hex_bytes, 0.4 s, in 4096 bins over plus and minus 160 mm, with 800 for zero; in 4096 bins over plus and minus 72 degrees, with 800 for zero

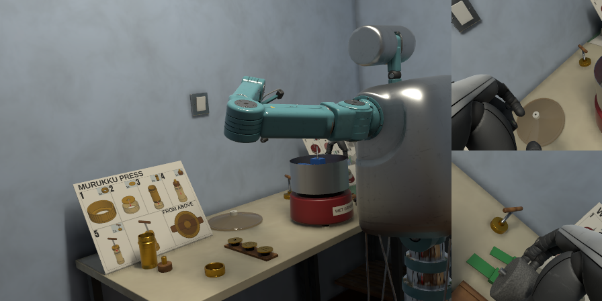R 433 358 1885, 0 100 0, -58 0 81, 52, tips 15 11 125, 24 78 126, 6 78 125. L 92 202 1518, 23 97 11, 44 0 -90, 25, tips 16 -19 106, 16 -75 108, 6 -43 74. Base. Camera 528, -1 14 99, 100 10 0

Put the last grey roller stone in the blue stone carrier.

8DA7F83977FA8087E09D8800800800800800800800800800800800800800800800BD9800800800800800800800800800800800800
